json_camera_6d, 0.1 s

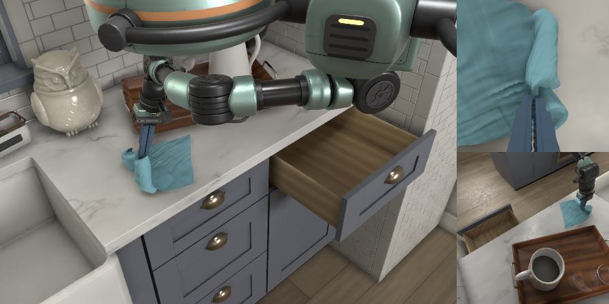R -227 -1 1162, -24 83 50, -86 5 -51, 2. Camera 1695, -4 -78 -63
{"arm": {"position": [-0.227, -0.001, 1.162], "rotation": [0.446, 0.552, -0.705, -0.862, 0.051, -0.505], "gripper": 0.002}}

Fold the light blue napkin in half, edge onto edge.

{"arm": {"position": [-0.202, -0.008, 1.171], "rotation": [0.359, 0.578, -0.733, -0.864, -0.092, -0.495], "gripper": 0.005}}
